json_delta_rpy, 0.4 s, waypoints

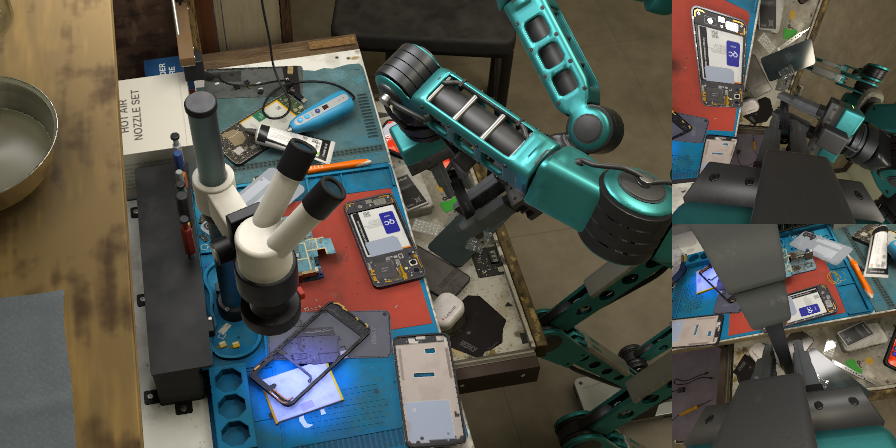R 435 -25 64, 75 0 -66, 0 -100 0, 27. L 460 -25 145, -33 -1 -94, -94 -13 33, 15. Camera 752 868 1192, -9 -63 -77, -98 18 -2

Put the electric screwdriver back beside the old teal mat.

{"right": {"position": {"x": -5.6, "y": -0.8, "z": -3.1}, "rotation": {"roll": -0.3, "pitch": -13.4, "yaw": 0.0}}, "left": {"position": {"x": -0.4, "y": 0.0, "z": 0.5}, "rotation": {"roll": 13.2, "pitch": -5.1, "yaw": 41.1}, "grip": 0.00}}
